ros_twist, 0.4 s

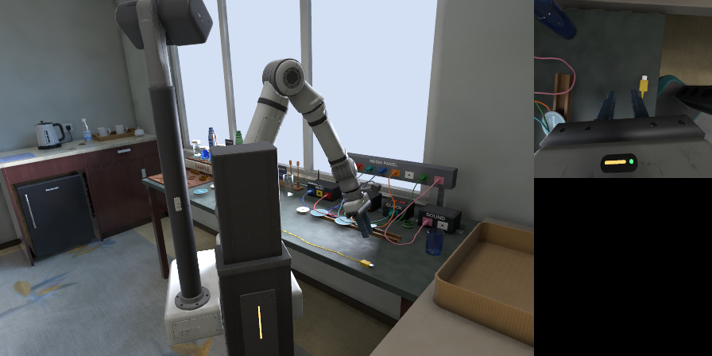R 86 -428 95, -28 -25 -93, -66 75 -1, 28. Base. Camera -815 88 615, 93 -19 -30, -22 -97 -6

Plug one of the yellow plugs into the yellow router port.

twist: {linear: {x: -0.098, y: 0.053, z: -0.059}, angular: {x: 0.01, y: 0.00, z: -0.33}}
gripper: {position: 0.028}
cmd_vel: {linear: {x: 0.000, y: 0.000}, angular: {z: 0.000}}
